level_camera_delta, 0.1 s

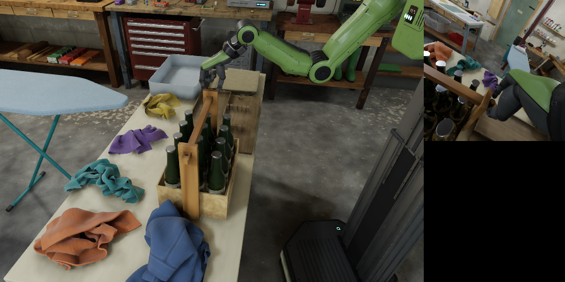R 2 476 906, -2 99 -11, -98 0 19, 14, tips 15 27 124, 15 67 126, 7 44 72, -10 41 64. Base. Camera 773, 0 61 79, 100 -1 0

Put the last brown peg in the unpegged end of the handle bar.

R500489501500500500501t500500500i500500500m500500502r500500501 B500500500
